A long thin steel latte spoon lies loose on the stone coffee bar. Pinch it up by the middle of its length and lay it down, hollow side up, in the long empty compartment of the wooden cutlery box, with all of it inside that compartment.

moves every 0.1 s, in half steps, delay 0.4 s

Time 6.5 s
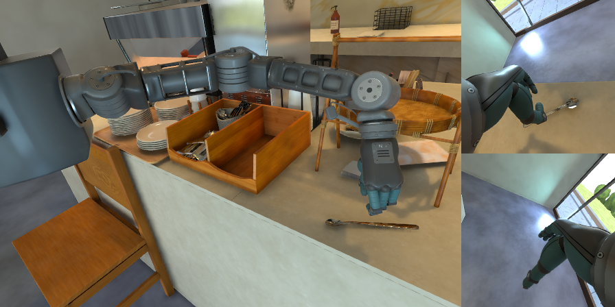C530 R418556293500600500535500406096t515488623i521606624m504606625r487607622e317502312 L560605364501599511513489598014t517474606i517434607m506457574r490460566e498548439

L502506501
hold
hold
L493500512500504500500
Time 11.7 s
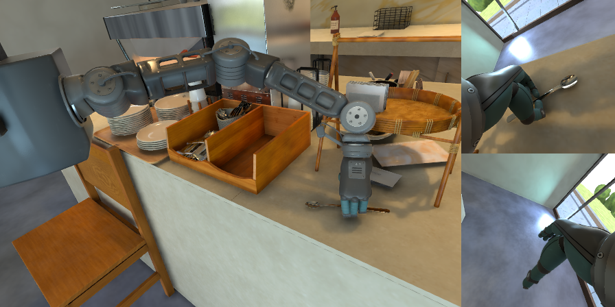C530 R418556293500600500535500406096t515488623i521606624m504606625r487607622e317502312 L556624382503599512526487596001t518468606i519447607m506457573r490460565e496544447

Lt500497499i500503499m500500497r500500497
Lm500500497r500500497
hold
hold
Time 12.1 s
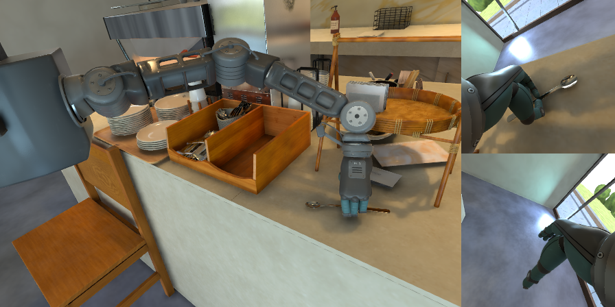C530 R418556293500600500535500406096t515488623i521606624m504606625r487607622e317502312 L556624382503599512526487596000t517466606i519447608m506457573r490459565e496544447

L501496502
L501488502
L500476500
L500468500
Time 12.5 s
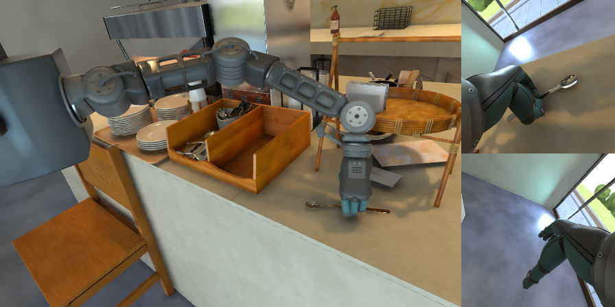C530 R418556293500600500535500406096t515488623i521606624m504606625r487607622e317502312 L556624382503599512526487596000t517466607i519447608m507457570r490459562e496543447

L500462500
L500462500
L502474499
hold
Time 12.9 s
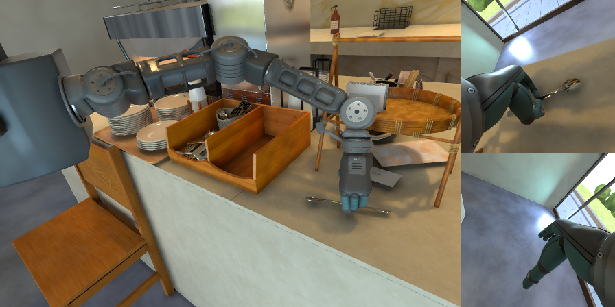C530 R418556293500600500535500406096t515488623i521606624m504606625r487607622e317502312 L556620382503599513526487596000t517466607i519448608m507457569r490459561e496542447

hold
hold
L494490508500508500500
L488480516500516500500
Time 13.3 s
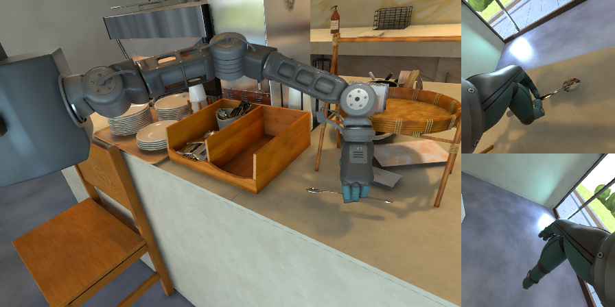C530 R418556293500600500535500406096t515488623i521606624m504606625r487607622e317502312 L556614382503599512526487596000t517466607i519448608m507457569r490459561e495540449

L482468526500524500500
L478458533500530500500
L473452539499534498500
L472450541499536498500
L472448541502536499500
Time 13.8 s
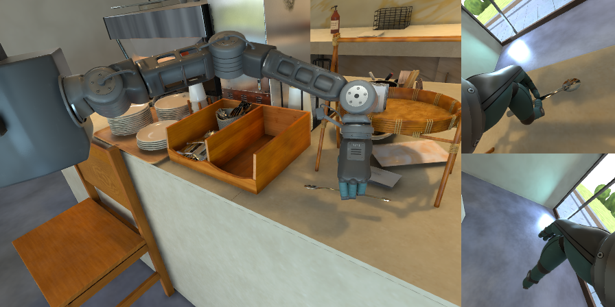C530 R418556293500600500535500406096t515488623i521606624m504606625r487607622e317502312 L554612383504599512532487594000t517466607i519448608m507457569r490459561e495539450

L472448541502536499500
L474450541500536500500
L472450541500536500500
L472450541500536500500
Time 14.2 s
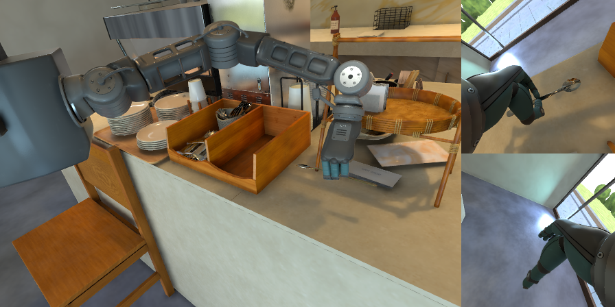C530 R418556293500600500535500406096t515488623i521606624m504606625r487607622e317502312 L549602391508599511553486584000t517466607i519448608m507457569r490459561e492532455

L470452542502536499500
L466462543502536499500
L462470544500536500500
L455482546500536500500
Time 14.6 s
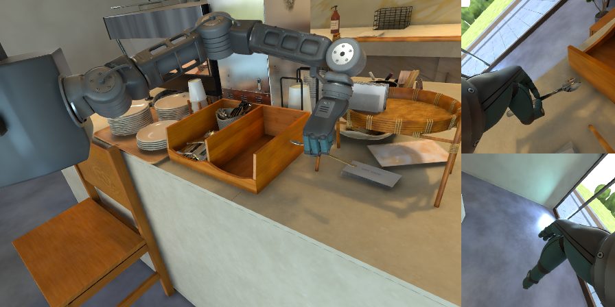C530 R418556293500600500535500406096t515488623i521606624m504606625r487607622e317502312 L543591400512599508573485566000t517466607i519448608m507457569r490459561e488527460

L451490549500536500500
L451494549500536500500
L453496548500536500500
L459496547500536500500
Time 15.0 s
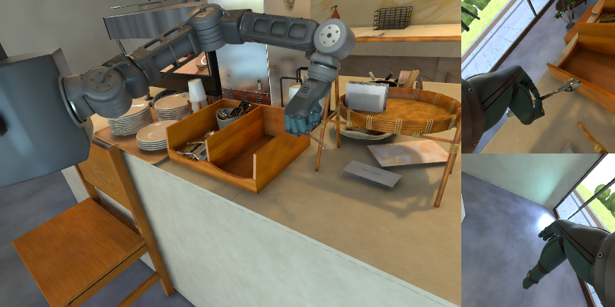C530 R418556293500600500535500406096t515488623i521606624m504606625r487607622e317502312 L536583409515599505588484544000t517466607i519448608m507457569r490459561e483522466

L465498545502536499500
L469498546501536498500e467482522
L471498545499536498500
L471496545500536500500
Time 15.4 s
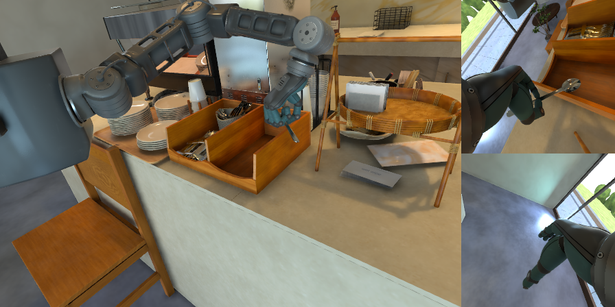C530 R418556293500600500535500406096t515488623i521606624m504606625r487607622e317502312 L526581419517598501597483518000t517466607i519448608m507457569r490459561e475517474

L473498545500536500500
L473498545500536500500
L473498545501536498500
L474498547501536498500
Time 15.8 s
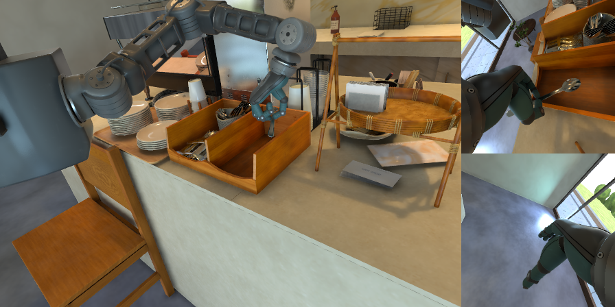C530 R418556293500600500535500406096t515488623i521606624m504606625r487607622e317502312 L519581429519598496598481492000t517466607i519448608m507457569r490459561e467514479

L474506547500536500500
L478532541500530500500
L485562535500524500500
L494586524500514500500
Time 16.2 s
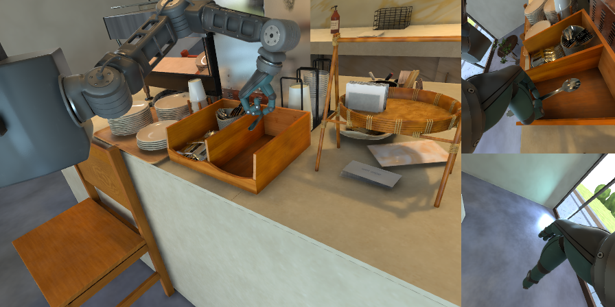C530 R418556293500600500535500406096t515488623i521606624m504606625r487607622e317502312 L513580438518598492592480466000t517466607i519448608m507457569r490459561e459513484

L502598514t501497498i500501500m500500499r500499499
L504596505
L502586501
L500574500
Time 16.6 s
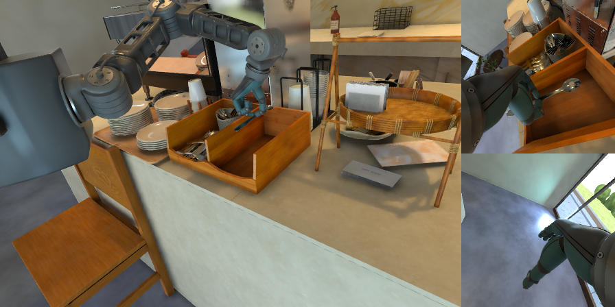C530 R418556293500600500535500406096t515488623i521606624m504606625r487607622e317502312 L508587447517598488581479446000t517466607i519448608m507457569r490459561e452514489

L500564500
L500550500
L500536500499502498500
L500518500
